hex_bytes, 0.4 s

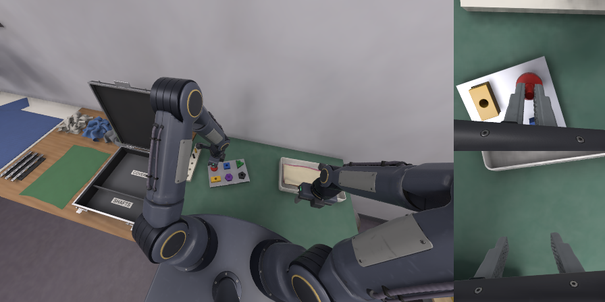R 316 621 190, 0 100 0, 97 0 -24, 54. L -72 713 422, -19 98 5, 25 -1 97, 11. Base. Head 14 54. Camera 1577, 0 81 58, 100 0 0

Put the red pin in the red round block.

8008008008008008008337EB7FF867800800800FFF800800800800800
